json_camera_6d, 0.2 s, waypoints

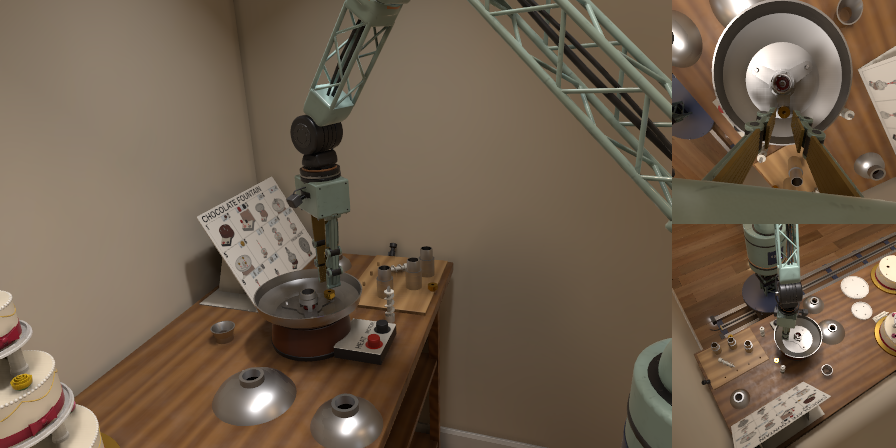R -17 120 1211, 7 94 34, -46 -27 84, 32. Camera 665, -7 -94 -33
{"arm": {"position": [-0.017, 0.120, 1.211], "rotation": [-0.883, 0.218, -0.415, -0.463, -0.269, 0.845], "gripper": 0.032}}

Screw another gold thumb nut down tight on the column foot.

{"arm": {"position": [-0.012, 0.107, 1.210], "rotation": [-0.853, 0.233, -0.466, -0.516, -0.255, 0.818], "gripper": 0.032}}
